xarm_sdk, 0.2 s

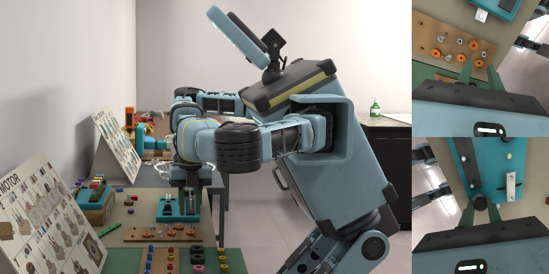R 376 -86 849, 0 0 -100, 100 -3 0, 28. L 385 199 873, 0 0 -100, -99 -13 0, 34. Base. Camera 446 1525 1297, -8 -98 -16, -100 7 2
right.set_servo_cartesian([375.9, -85.7, 848.7, 179.8, 0.2, 88.1])
right.set_gripper_position(219)
left.set_servo_cartesian([385.3, 199.1, 872.7, 180.0, 0.1, -82.7])
left.set_gripper_position(263)
base.move(0.0, 0.0, 0.0)

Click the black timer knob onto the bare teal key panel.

right.set_servo_cartesian([375.9, -85.6, 845.5, 179.7, 0.2, 88.2])
right.set_gripper_position(132)
base.move(0.0, 0.1, 0.0)
